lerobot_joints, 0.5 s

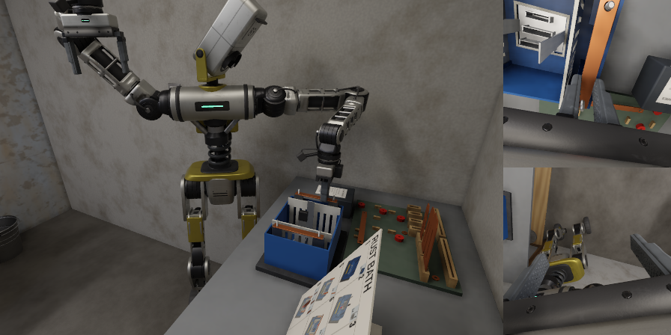R joints -9 138 49 92 -37 112 -141, 313 -255 564, 0 0 -100, 0 -100 0, 110. L joints 52 91 -65 128 -98 79 100, 301 360 159, 1 -1 -100, -88 48 -1, 17. Torso joints 472. Base. Camera 1070 90 601, -92 4 -39, 5 100 -2
{"right_j1.pos": -9.4, "right_j2.pos": 138.2, "right_j3.pos": 48.9, "right_j4.pos": 91.6, "right_j5.pos": -36.7, "right_j6.pos": 111.5, "right_j7.pos": -141.3, "right_grip.pos": 100, "left_j1.pos": 51.6, "left_j2.pos": 91.0, "left_j3.pos": -64.7, "left_j4.pos": 128.4, "left_j5.pos": -97.7, "left_j6.pos": 78.9, "left_j7.pos": 99.6, "left_grip.pos": 15, "t1.pos": 472.0, "forward.pos": 0.0, "left.pos": 0.0, "turn_left.pos": 0.0}

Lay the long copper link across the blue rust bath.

{"right_j1.pos": -9.4, "right_j2.pos": 138.2, "right_j3.pos": 48.9, "right_j4.pos": 91.6, "right_j5.pos": -36.7, "right_j6.pos": 111.5, "right_j7.pos": -141.3, "right_grip.pos": 100, "left_j1.pos": 52.2, "left_j2.pos": 91.5, "left_j3.pos": -64.0, "left_j4.pos": 128.7, "left_j5.pos": -96.7, "left_j6.pos": 79.9, "left_j7.pos": 99.4, "left_grip.pos": 26, "t1.pos": 472.1, "forward.pos": 0.0, "left.pos": 0.0, "turn_left.pos": 0.0}
